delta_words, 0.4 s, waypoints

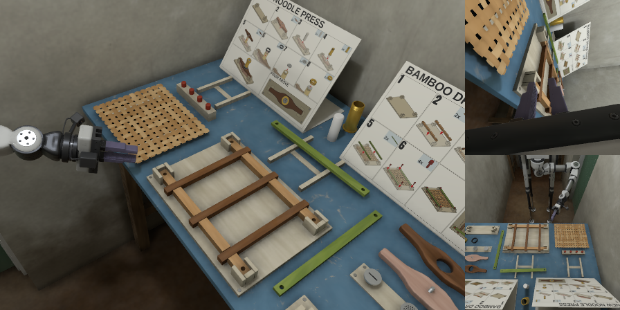R -201 660 644, 96 25 16, 24 -97 5, 20. Base. Camera 739, 5 71 70, 100 -7 0

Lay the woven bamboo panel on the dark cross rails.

R left 95 down 42 away 97 tipaway 1 ccw 28 tipright 1
